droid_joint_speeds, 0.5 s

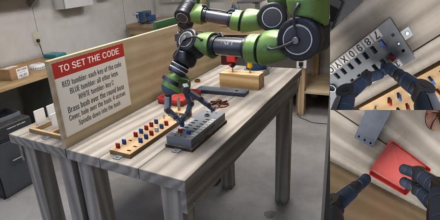R joints 14 -1 103 -34 -80 -121, 465 -380 151, 0 0 -100, -29 96 0, 45, tips 0 -31 145, 12 30 146, -12 30 146. L joints -30 -8 98 -34 -75 -119, 412 94 82, -8 3 -100, 88 47 -5, 45, tips 0 7 145, 12 -103 128, -12 -7 144. Torso joints 776. Base. Camera 197 1098 490, 24 -91 -34, -97 -22 -10

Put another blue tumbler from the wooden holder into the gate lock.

[0.00, 0.00, 0.00, 0.00, 0.00, 0.00, 0.64, 0.000, 0.000, 0.000, 0.000, 0.000, 0.000, 0.000, 0.000, 0.000, -0.01, 0.00, -0.02, -0.01, 0.01, 0.02, 0.76, 0.000, 0.000, 0.000, 0.000, 0.000, 0.000, 0.000, 0.000, 0.000, 0.000, 0.000, 0.000, 0.000]
